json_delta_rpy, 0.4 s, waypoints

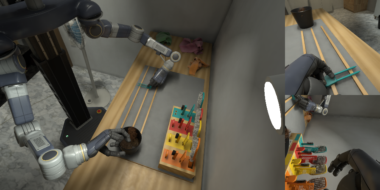R 625 -95 252, 72 51 -47, -37 86 35, 34, tips 15 22 124, 23 71 125, 6 71 125, -10 41 66, -21 39 60. L 369 386 42, -46 -19 -87, -35 94 -2, 23, tips 15 -21 124, 15 -73 125, 6 -43 74, -10 -40 66, -22 -39 60. Base. Camera 815 -242 850, -40 49 -78, 75 66 4

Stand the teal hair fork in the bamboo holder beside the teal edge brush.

{"right": {"position": {"x": 0.3, "y": -0.3, "z": -0.4}, "rotation": {"roll": 0.0, "pitch": 0.0, "yaw": 0.2}, "thumb": {"thumb_x": -0.1, "thumb_y": -0.1, "thumb_z": 0.5}, "middle": {"middle_x": -0.1, "middle_y": 0.5, "middle_z": 0.5}, "ring": {"ring_x": 0.0, "ring_y": 0.2, "ring_z": -0.6}, "little": {"little_x": 0.2, "little_y": 0.2, "little_z": 0.5}}, "left": {"position": {"x": 7.9, "y": 3.6, "z": -3.0}, "rotation": {"roll": 0.5, "pitch": -0.4, "yaw": -0.2}, "thumb": {"thumb_x": 0.2, "thumb_y": -0.3, "thumb_z": 0.0}, "index": {"index_x": -0.5, "index_y": -0.2, "index_z": 0.1}, "middle": {"middle_x": 0.0, "middle_y": -0.1, "middle_z": 0.2}, "ring": {"ring_x": -0.1, "ring_y": 0.0, "ring_z": -0.4}, "little": {"little_x": 0.6, "little_y": 0.2, "little_z": -0.9}}, "base": {"forward": -0.1, "left": 0.4, "turn_left": 0.0}}
